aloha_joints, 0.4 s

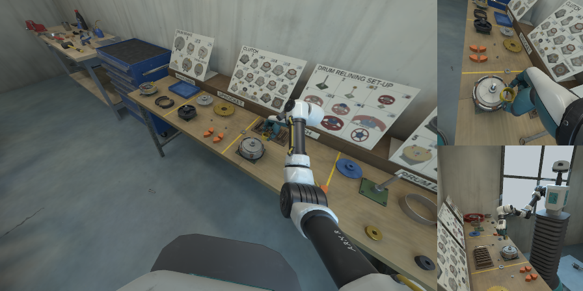R joints 45 1 70 28 -85 -16, 633 -136 144, -12 25 -96, 90 44 0, 20, tips 15 22 124, 15 70 126, 7 45 62, -10 43 56, -22 42 51. Torso joints 428. Base. Camera 73 11 678, 65 10 -75, 15 -99 0
[0.788, 0.013, 1.213, 0.492, -1.484, -0.277, 0.21, 0.015, 0.022, 0.124, 0.015, 0.070, 0.126, 0.007, 0.045, 0.062, -0.010, 0.043, 0.056, -0.022, 0.042, 0.051, 0.428, 0.000, 0.000, 0.000]

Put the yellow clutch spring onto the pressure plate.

[0.789, 0.016, 1.209, 0.495, -1.481, -0.278, 0.05, 0.015, 0.032, 0.123, 0.016, 0.060, 0.124, 0.007, 0.045, 0.062, -0.010, 0.044, 0.055, -0.022, 0.042, 0.051, 0.428, -0.003, 0.012, 0.073]
